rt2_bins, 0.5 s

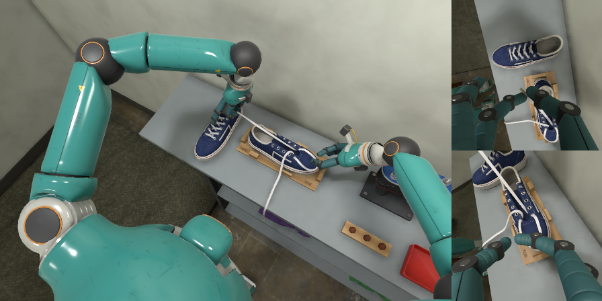R 536 -131 923, 0 61 -79, 92 -31 -24, 30, tips 0 -32 145, 12 -8 133, -12 37 146. L 500 150 1020, 0 20 -98, 97 -25 -5, 30, tips 0 8 145, 12 -71 148, -12 -7 145. Base. Camera 144 -131 1693, 31 31 -90, 54 -84 -10

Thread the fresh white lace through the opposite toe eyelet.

0 128 128 128 128 128 128 195 128 128 128 128 128 128 128 128 128 126 133 133 128 128 128 196 128 128 128 128 128 128 128 128 128 128 128 128
